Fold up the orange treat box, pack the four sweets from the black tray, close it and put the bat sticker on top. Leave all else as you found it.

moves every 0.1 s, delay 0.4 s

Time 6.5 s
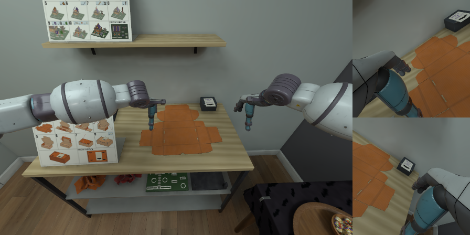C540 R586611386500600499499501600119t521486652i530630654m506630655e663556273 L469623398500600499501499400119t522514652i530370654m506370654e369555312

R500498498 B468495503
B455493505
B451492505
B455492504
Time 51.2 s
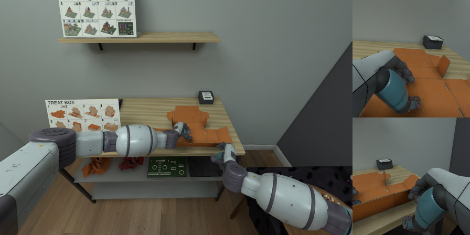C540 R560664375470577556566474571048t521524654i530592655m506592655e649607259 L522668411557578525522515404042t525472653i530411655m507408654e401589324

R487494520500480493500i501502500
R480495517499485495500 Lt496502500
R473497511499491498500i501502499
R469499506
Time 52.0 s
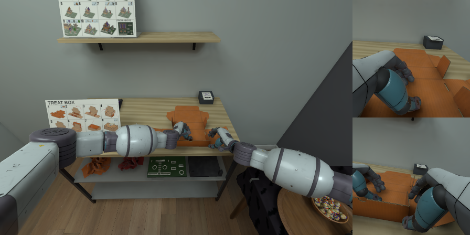C540 R553658390460584537516466593048t521524654i530592655m506592655e653593271 L522668411557578525522515404043t525473653i530409655m507409654e401589324

hold
Ri500499501
R500502502
R500504501
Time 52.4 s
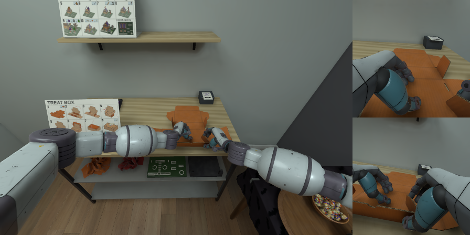C540 R547658390460584537515466593049t521524654i530593654m506592655e650594274 L522668411557578525522515404043t525472653i530409655m507409654e401589323

hold
Ri499499500
hold
Ri500499499
Ri500498499
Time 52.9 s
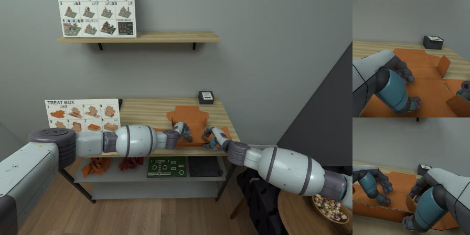C540 R547658390460584537515466593049t521523654i530593655m506592655e650595274 L522668411557578525522515404043t525472653i530409655m507409654e401589323

Rt500503500m499498500
R500503502t500501500i500501500m499495500
R499505502m500495500
R499506502m500495500
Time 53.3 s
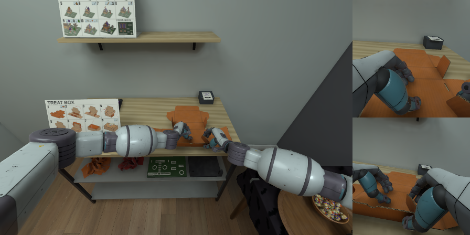C540 R547658389460584537515466593048t521523654i529593655m506592655e650595273 L522668411557578525522515404043t525472653i530409655m507409654e401589323

R499506501m500495500
R499505501m500495500
R498504500m500495500
R498504499m500495500
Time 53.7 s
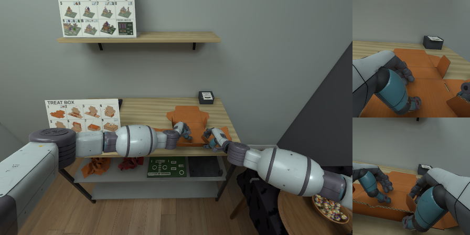C540 R547659390460584537515466593046t521524654i530593654m506588655e650595274 L522668411557578525522515404043t525472653i530409655m507409654e401589324

R497504499m500495500
R497503499m500495500
R497502499m500495500
R497502499m500498500
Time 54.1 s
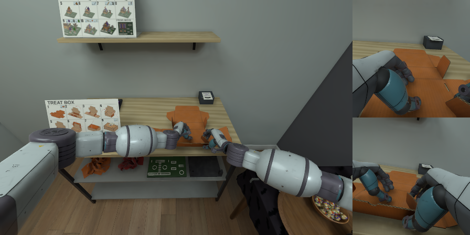C540 R546660389460584537515466593043t521524654i530593654m506582655e649596273 L522668411557578525522515404043t525472653i530409655m507409654e401589323

R497503499t500509499i500496500m500498499
R497503499t501516497i500492499m500497498
R497502499t502520495i500489498m500495497
R498502500t501514496
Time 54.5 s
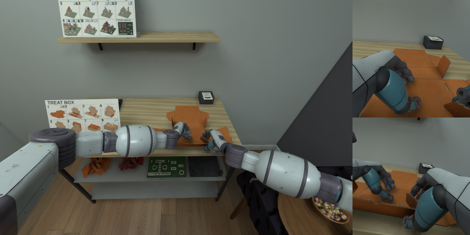C540 R545661388460584537515466593040t521524654i530593654m506577655e649597273 L522668411557578525522515404043t525472653i530409655m507409654e401589323

R499501501t501506499i500496500m501494499
R500501501t500497502i500502501m501496500
R500501500i500502501m500496500
R500502500t500500501i500500501m500496499
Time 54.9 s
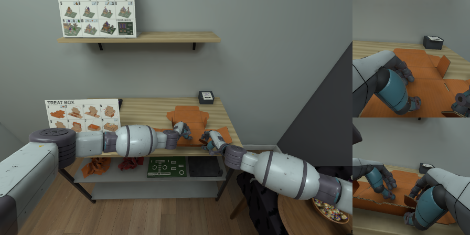C540 R543661387460584537515466593023t522536652i530586653m505575654e649598273 L522668411557578525522515404043t525472653i530409655m507409654e401589323

R500503500t500503500i500498500m500496500
Rt500505499i500497500
R500502500t500505499i500497499m500496499
Rm500497499
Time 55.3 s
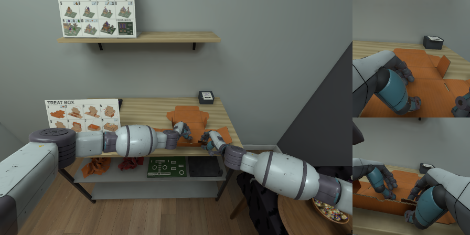C540 R543661387460584537515466593019t522538652i530584654m506571653e648598273 L522668411557578525522515404043t525472653i530409655m507409654e401589323

Rm500497499
Ri500499500
hold
R501501502
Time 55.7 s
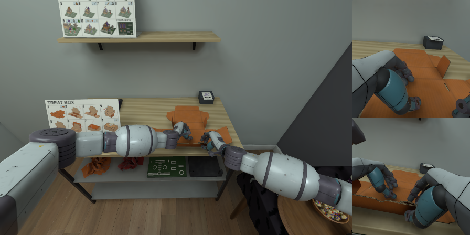C540 R543662386460584537515466593014t521540652i530581654m506568654e649599273 L522668411557578525522515404043t525472653i530409655m507409654e401589324

R503499503t500501500m500499500 L501512500
R506495504t500499500i500501500m500501500 L501513500
R507488503i500502500
R508480502t500499500m500501500e509483501
R509470502499498498500i500502500m500501500
R509466504498495496500t500498499i500504500m500503499 L501514500
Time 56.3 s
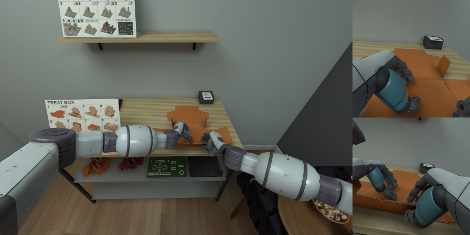C540 R543661386460584537515466593013t521540652i529579653m506567654e649598273 L522668411557578525522515404043t525473653i530409655m507409654e401589323

R507473515496488491500t501493500i500509501m500510500e507471513
R504483526494482487500t500489501i500512501m500514500e499474524
R503486532493480485500t500492501i500509501m500515501e494476530 Lt496501501
R503488532493480485500m500511500e490479531 Li500501500
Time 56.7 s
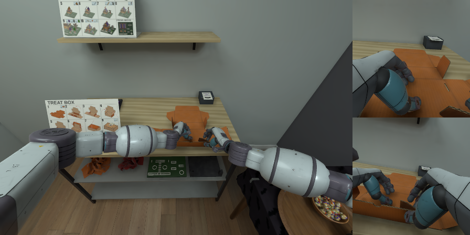C540 R546652387460584536513466593018t521537653i530581653m506570654e653591273 L522668411557578525522515404043t525472653i530409655m507409654e401589324

R502488531494480486500i500500501e487483531
R502489530494479486500i500498500e484481535
R502490532494478485500 Lt496502500
R502490534495476484500i500497499 Li500499500
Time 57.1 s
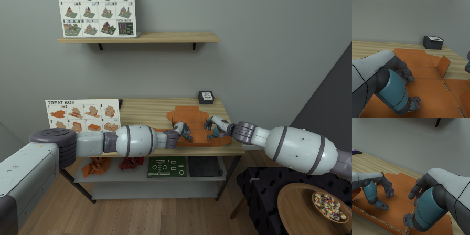C540 R549643395469593522487473595039t521528653i530593654m506583654e653580282 L522668411557578525522515404043t525472653i530409655m507409654e401589324

R501494534496474486500i500498500 Lt496503500
R502500533498473490500i500498500
R503504533500473492500
R504507533502472494500
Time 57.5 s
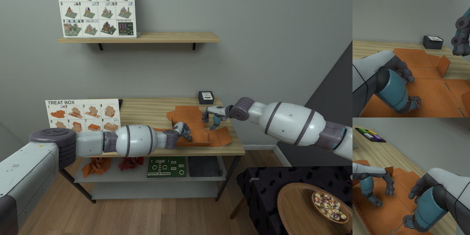C540 R551638407486599507453487587043t521527653i530592655m506589654e646572297 L522668411557578525522515404042t525471653i530410655m507408654e401589324

R504510533502471496500
R504513533502471496500
R504512534503471496500e448514530
R503514531503473496500
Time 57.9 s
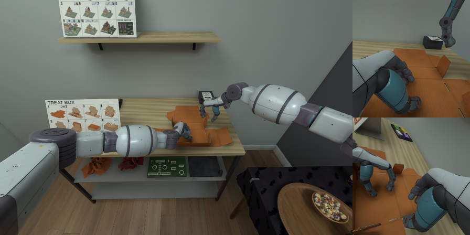C540 R552637421501600502422500562042t521527653i529590654m506589654e633569312 L522668411557578525522515404043t526472653i530409655m507409654e402589324

R502523520502481497500
R502526512501490498500
R503520505
hold
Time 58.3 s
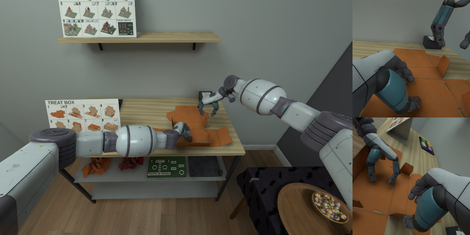C540 R554640433504600507404502529042t521527653i530590654m506589654e614574325 L522668411557578525522515404043t526472653i530409655m507409654e401589324

hold
hold
hold
hold
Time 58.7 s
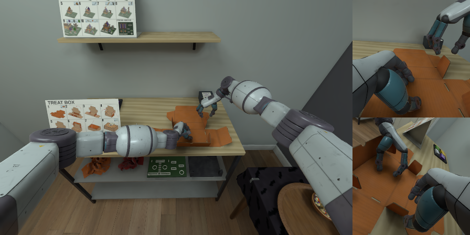C540 R554649440504599510400504504042t521527653i530590654m506589654e600577331 L522668411557578525522515404043t526472653i530409655m507409654e402589324

R501504503
hold
hold
hold
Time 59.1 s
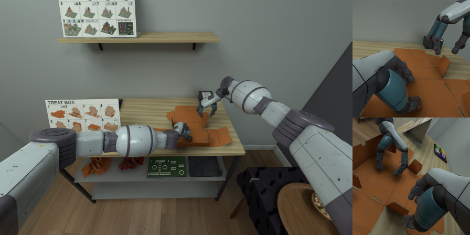C540 R555649440505599510400505505042t521527653i530590654m506589654e600577331 L522668411557578525522515404043t526472653i530409655m507409654e402589324

R502514501t500503500i500497500m500497500
R502524500t500504500i500496500m500496500
R501528500t500504500i500496500m500496500
R500522502500501500500t500504500i500496500m500496500
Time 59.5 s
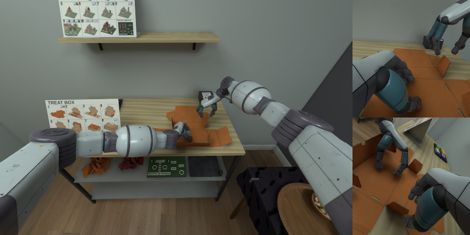C540 R555649440505599510400505505042t521527653i530590654m506589654e600577331 L522668411557578525522515404043t526472653i530409655m507409654e402589324

R500521502t500503500i500496500m500496500
R498519502t500503500i500496500m500496500
R498515502t500503500i500496500m500496500
R499511502t500504500i500496500m500496500
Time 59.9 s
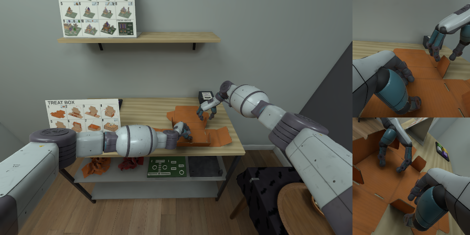C540 R555656440505599510400505505035t521531653i529586654m506586654e597580331 L522668411557578525522515404043t526472653i530409655m507409654e401589324

R500507502i500496500m500496500
R499504502t500504500i500496500m500496500
Rt500504500i500496500m500496500
R499502502t500504500i500496500m500496500
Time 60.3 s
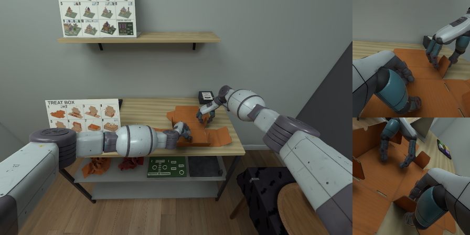C540 R554663440505599510400505506027t521534653i529581654m506581654e594583331 L522668411557578525522515404043t526472653i530409655m507409654e402589324

R499502502t500504500i500496500m500496500
R499503502t500504500i500496500m500496500
Rt500504500i500495500m500496500
Rt500504500i500495500m500496500
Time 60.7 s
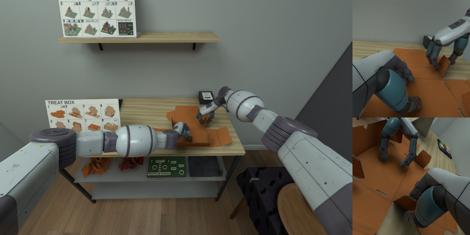C540 R554665440505599510400505506019t521538653i529577654m506577654e593584331 L522668411557578525522515404043t526472653i530409655m507409654e402589324

R500502502t500504500i500495500m500496500
Rt500504500i500495500m500495500
Rt500502500m500495500
Rt500505498i500497498m500499499
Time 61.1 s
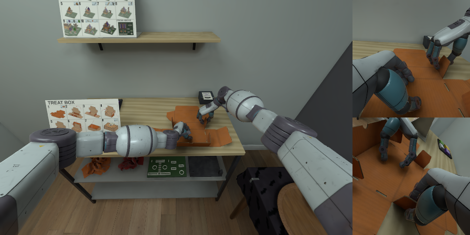C540 R553665440506599510400505506008t522543653i529571655m506571654e593584331 L522668411557578525522515404043t526472653i530409655m507409654e402589324

R500502501t501511496i500494497m500499498
R501498497t501516494i500492496m500498497e512497497
R502492493t501514495m500496498e522496493
R502490489500500501500i500491497e526498490
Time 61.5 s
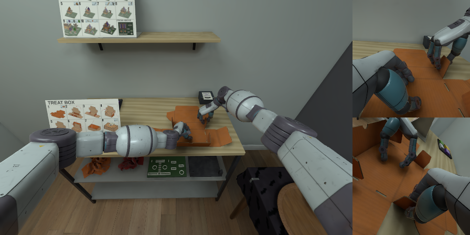C540 R553664440505599510400505506001t522545654i529567655m506567655e593584331 L522668411557578525522515404043t526472653i530409655m507409654e402589324

R502490487500500502500
R502491485499500503500t503513496m501495498
R501493484498499503500
R501496483498499503500
